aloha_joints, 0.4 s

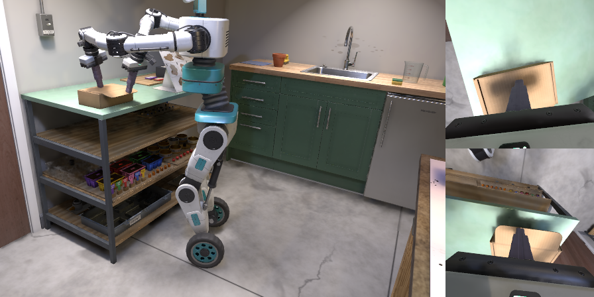R joints 103 -7 -106 96 -96 83 -54, 405 68 929, 32 -13 -94, 39 92 1, 0. L joints 83 18 -80 65 -86 84 21, 563 40 939, -3 -29 -96, -42 -87 27, 0. Torso joints 374. Base. Camera -195 1707 1307, 6 -93 -37, -99 -9 5
[1.452, 0.308, -1.395, 1.127, -1.508, 1.459, 0.365, 0.00, 1.802, -0.128, -1.853, 1.671, -1.667, 1.445, -0.935, 0.00, 0.374, 0.000, 0.000, 0.000]

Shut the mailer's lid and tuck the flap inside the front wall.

[1.448, 0.308, -1.396, 1.122, -1.508, 1.458, 0.361, 0.00, 1.757, -0.119, -1.901, 1.635, -1.707, 1.401, -0.963, 0.00, 0.374, 0.000, 0.000, 0.000]
